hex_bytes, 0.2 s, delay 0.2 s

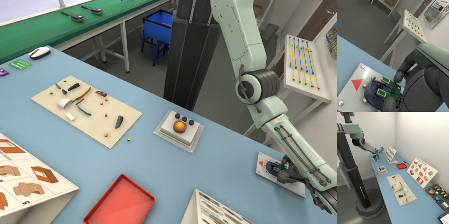R 525 580 229, 8 98 16, 53 -17 83, 20, tips 22 29 129, 23 83 131, 8 54 78, -14 51 69. Base. Camera 621, 9 76 64, 99 -11 0

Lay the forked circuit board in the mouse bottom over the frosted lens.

7FF7FD827800800800F5E800800800800800800800800800800800800800800800
